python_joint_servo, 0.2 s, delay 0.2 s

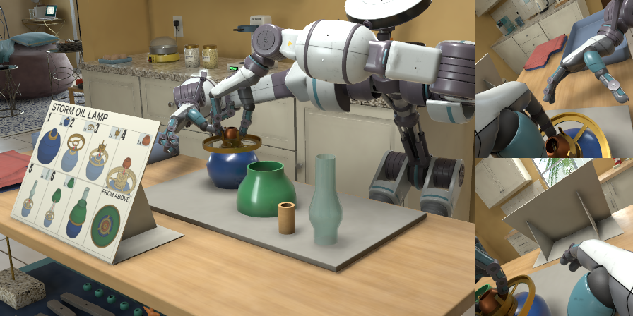R joints 2 72 41 130 -86 34 -120, 615 -337 968, 23 86 -45, 97 -26 0, 119, tips 21 -33 140, 30 149 141, 6 149 142. L joints 139 19 -84 104 89 -62 25, 640 -220 1020, 0 0 -100, -42 91 0, 20, tips 22 -30 153, 22 -86 155, 9 -56 79. Torso joints 272. Camera 1973 732 1418, -79 -55 -28, -56 82 -4
right.servo_j([0.027, 1.248, 0.708, 2.261, -1.509, 0.600, -2.095])
right.gripper.move(0.119)
right.move_thumb(0.021, -0.033, 0.140)
right.move_index(0.030, 0.149, 0.141)
right.move_middle(0.006, 0.149, 0.142)
left.servo_j([2.431, 0.323, -1.472, 1.821, 1.554, -1.083, 0.438])
left.gripper.move(0.020)
left.move_thumb(0.022, -0.030, 0.153)
left.move_index(0.022, -0.086, 0.155)
left.move_middle(0.009, -0.056, 0.079)
torso.move(0.272)

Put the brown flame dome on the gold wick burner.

right.move_index(0.030, 0.150, 0.140)
right.move_middle(0.006, 0.150, 0.142)
left.servo_j([2.425, 0.325, -1.473, 1.824, 1.549, -1.080, 0.435])
left.gripper.move(0.005)
left.move_thumb(0.022, -0.035, 0.152)
left.move_index(0.023, -0.082, 0.154)
left.move_middle(0.009, -0.055, 0.079)
